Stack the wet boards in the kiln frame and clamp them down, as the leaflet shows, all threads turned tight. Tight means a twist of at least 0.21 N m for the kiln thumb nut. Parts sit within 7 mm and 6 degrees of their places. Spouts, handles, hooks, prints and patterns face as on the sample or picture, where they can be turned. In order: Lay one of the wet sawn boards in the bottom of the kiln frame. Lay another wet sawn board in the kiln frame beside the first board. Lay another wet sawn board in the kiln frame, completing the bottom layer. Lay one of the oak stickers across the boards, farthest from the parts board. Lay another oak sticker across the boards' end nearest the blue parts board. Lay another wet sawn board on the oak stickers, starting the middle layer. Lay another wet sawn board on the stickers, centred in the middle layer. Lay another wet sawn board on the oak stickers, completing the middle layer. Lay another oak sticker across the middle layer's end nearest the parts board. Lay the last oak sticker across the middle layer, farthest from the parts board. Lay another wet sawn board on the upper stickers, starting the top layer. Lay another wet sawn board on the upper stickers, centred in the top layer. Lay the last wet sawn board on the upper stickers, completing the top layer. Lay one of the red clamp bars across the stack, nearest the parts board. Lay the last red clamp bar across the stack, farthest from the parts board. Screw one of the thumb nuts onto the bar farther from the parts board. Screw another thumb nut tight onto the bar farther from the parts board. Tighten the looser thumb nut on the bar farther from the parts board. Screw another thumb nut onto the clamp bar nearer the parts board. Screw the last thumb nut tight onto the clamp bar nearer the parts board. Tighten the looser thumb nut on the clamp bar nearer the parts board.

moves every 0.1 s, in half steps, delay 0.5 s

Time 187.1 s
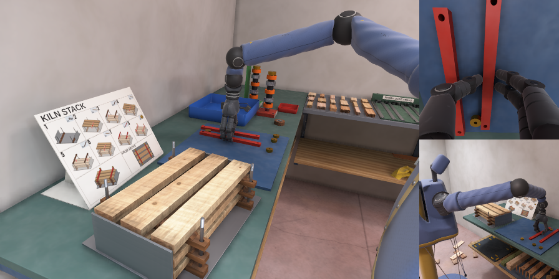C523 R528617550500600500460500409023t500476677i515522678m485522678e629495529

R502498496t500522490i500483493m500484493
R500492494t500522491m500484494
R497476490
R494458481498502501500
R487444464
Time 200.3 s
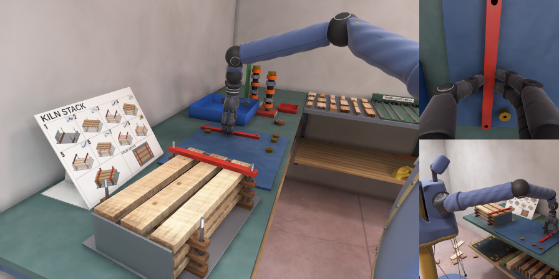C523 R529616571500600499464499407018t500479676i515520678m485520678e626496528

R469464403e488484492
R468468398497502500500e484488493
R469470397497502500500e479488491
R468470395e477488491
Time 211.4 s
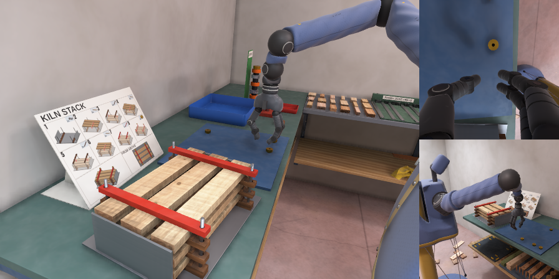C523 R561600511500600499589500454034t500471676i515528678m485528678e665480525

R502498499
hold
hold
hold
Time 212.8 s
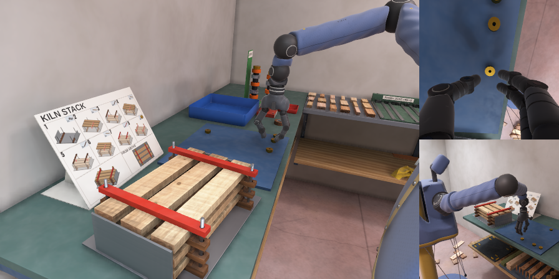C523 R568602521500600500594500465034t500471676i515528678m485528678e671482526

R502506499
R500516500e505532512
R501538502e503552519
R503556503
R502554499
R500540497
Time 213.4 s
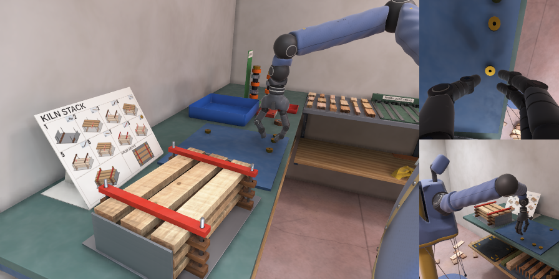C523 R568603521500600500594499465034t500471676i515528678m485528678e671482526

R502520496
R502506496t500504500i500495500m500495500
R500500497t500512500i500489500m500488500
Rt500505499i500495499m500495499e507518505
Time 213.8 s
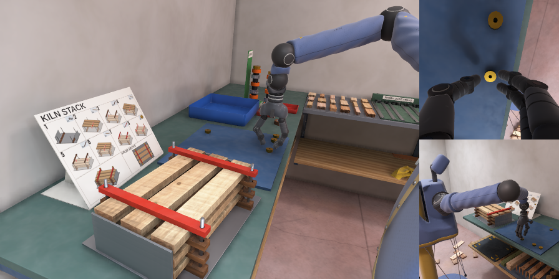C523 R568613522501600499594499465034t500471676i515528678m485528678e670491529

Rt500502500i500497500m500497500
R500498497t500504499i500497499m500496499
Rt500513496i500490497m500489497
Rt500521492i500484494m500483494
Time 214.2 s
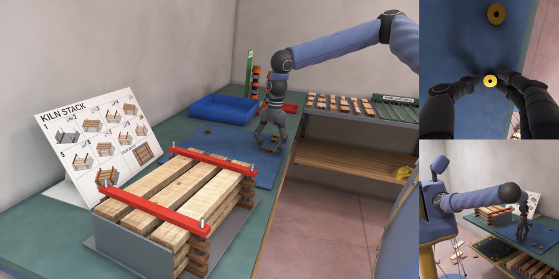C523 R569617522500600500594499465026t500475676i515524678m485524678e669493529

Rt500522490i500482493m500482493
R500494497m500482493
R499488496500498500500i500484494m500481493
R492476488500494500500t500520492
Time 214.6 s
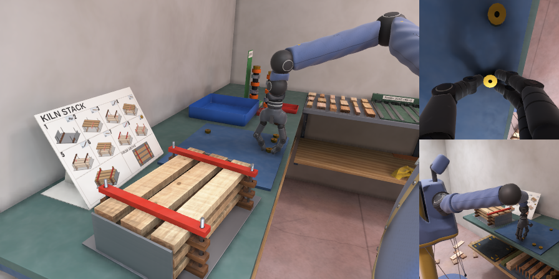C523 R568617522500600500594500465020t500478676i515520678m485521678e670494530

R485466479500490500500
R469458464500482500500
R454454447500474500500
R441454432501468502500e440460491
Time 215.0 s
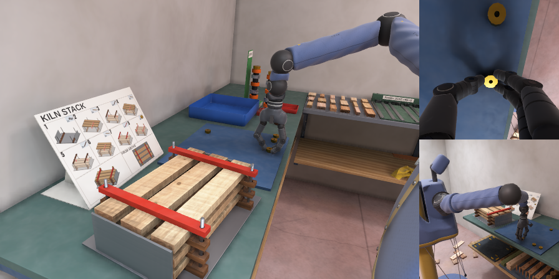C523 R568616521500600500594500465017t500480676i515518677m485521678e670494530

R435458424501464502500e427458489
R431460420500462500500e420462487
R432462421500460500500e418464484
R432462421500460500500e421464481
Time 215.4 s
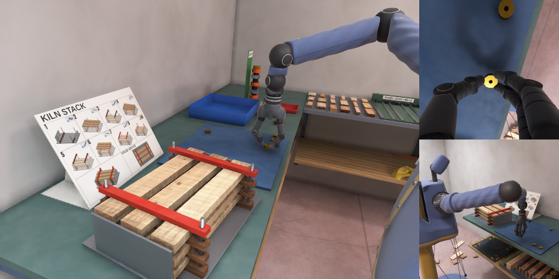C523 R562608514500600500598500478017t500480676i515518677m485521678e664489529

R431458420498460501500e424466479
R431460420498460501500e421468476
R432460421500462500500e421468473
R432462421500462500500e419468467
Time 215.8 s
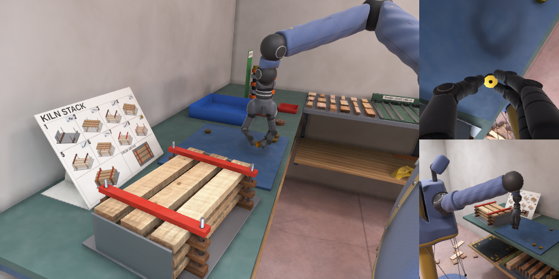C523 R548601498500600501600500506017t500480676i515518677m485521678e646479525

R431462420500460500500e423470466
R431460420498460501500e425470462
R432464421498462501500e425472459
R429468421501462502500e422476456
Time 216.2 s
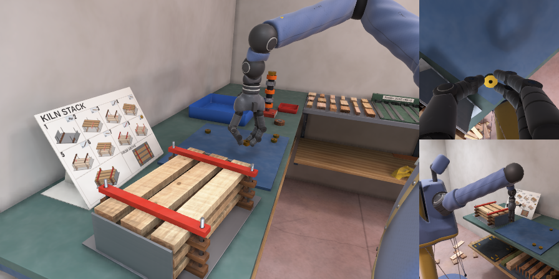C523 R533592481500600501594499535017t500480676i515518677m485521678e628470519

R427476421501460502500e418482454
R425484419500460500500e416486451
R425490419500462500500e416490448
R424494418500462500500e415494444
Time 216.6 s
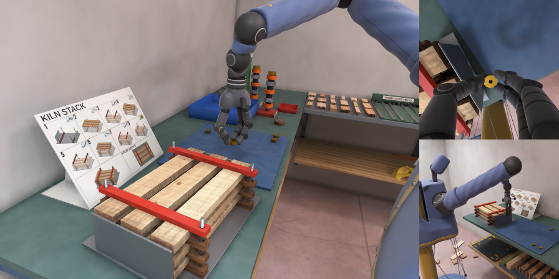C523 R519585464500600501580499560017t500480676i515518677m485521678e611462510

R422496419501460502500e418496441
R422496419501460502500e420496437
R422496419500460500500e423498435
R422496419500462500500e424498430
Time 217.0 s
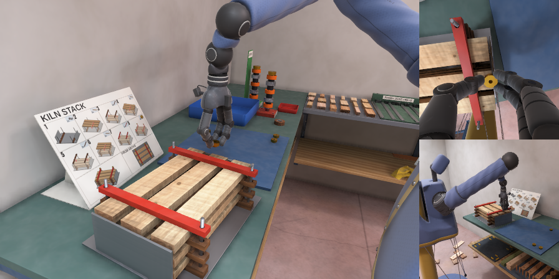C523 R503582447500600502559498581017t500480676i515518677m485521678e592458497

R424496420501462502500e427500428
R422496422501460502500e430502425
R424494423500460500500e435502421
R425492428500462500500e441502419
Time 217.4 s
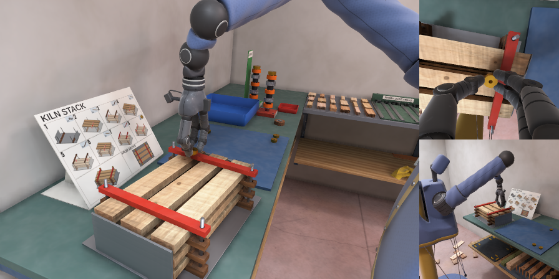C523 R486581430500600502532498595017t500480676i515518677m485521678e574456482

R424488433501462502500e445500418
R425486438501462502500e451502418
R429484442501464502500e455502420
R441486453501470502500e464504433
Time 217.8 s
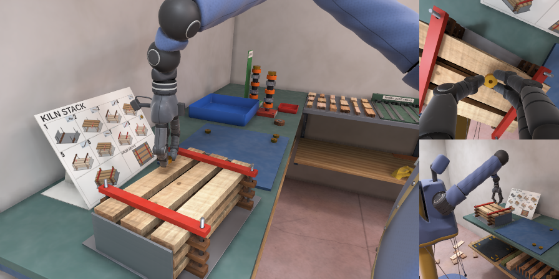C523 R469581413500600503503497600017t500480676i515518677m485521678e559456465

R456488467501476502500e473504450
R475494480498486501500e484506472
R488496489498494501500e491506487
R497496497
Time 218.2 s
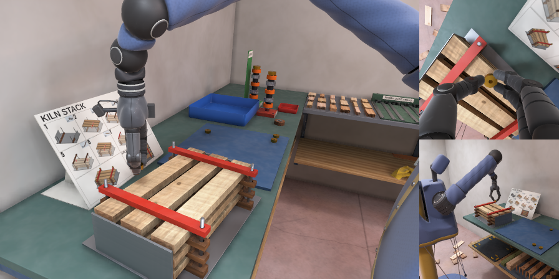C523 R454579400500600503475497597017t500480676i515518677m485521678e548455446

hold
hold
hold
Ri500486495m500480492
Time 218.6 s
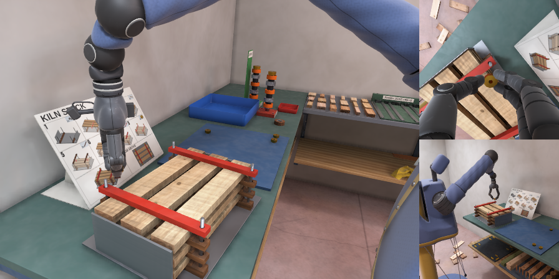C523 R447578395499600503464497593017t500480676i515518677m485521678e544455438

hold
R503498500
hold
hold
hold
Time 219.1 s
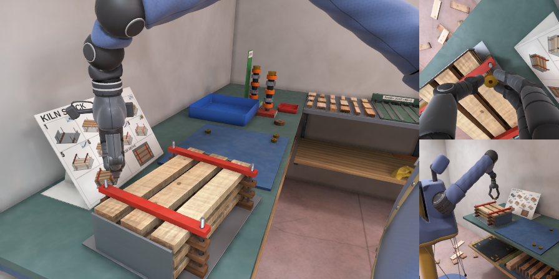C523 R447578395499600503464497593017t500480676i515518677m485520678e544455438

hold
hold
hold
R497498497
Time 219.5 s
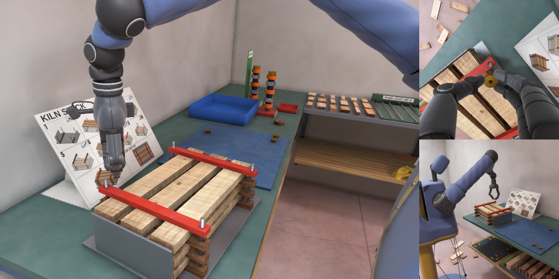C523 R447578395499600503464497593017t500480676i515518677m485520678e544455438

R492500494
R481502487
R473504484
R475508487
R485510492
R493512495
R499512498
R503508500
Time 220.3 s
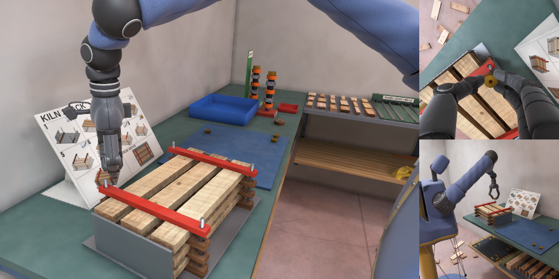C523 R444578393499600503464497593017t500480676i515518677m485520678e542457435

R504504499
hold
R502498499
hold
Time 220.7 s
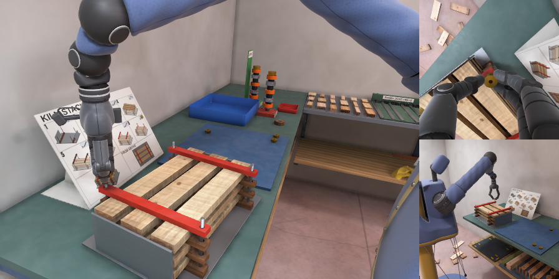C523 R440581392499600503464497593017t500480676i515518677m485520678e540460433

hold
R502500499
R502502499
R503508497497500500500
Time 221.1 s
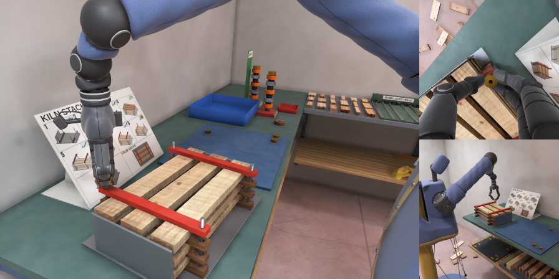C523 R441582392499600503464497593017t500480676i515518677m485520678e540460434

R504510499496500498500
R503508500
R502504499
hold
hold
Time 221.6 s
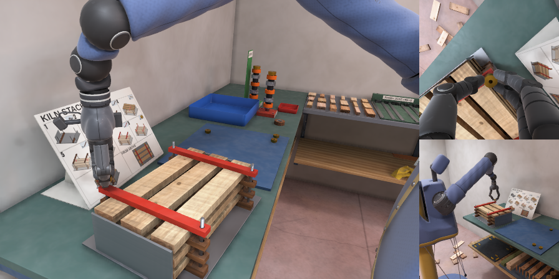C523 R441584392499600502464498593017t500480676i515518677m485520678e539461434

R503502497500522500500
R503502497500550500500
R502502496498578501500
R500502497498598501500
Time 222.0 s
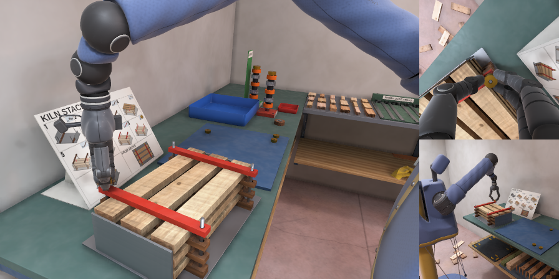C523 R441585392500600501464499593017t500480676i515518677m485520678e539462435

R500502497499608498500
R500502497500608500500
R500502497500606500500
R500502497500606500500
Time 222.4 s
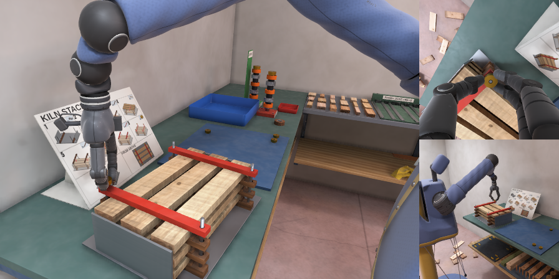C523 R440585392499600501496499600017t500480676i515518677m485520678e538466438

R500502497500606500500
R500502497500606500500
R500502497501606502500
R502502496501604502500
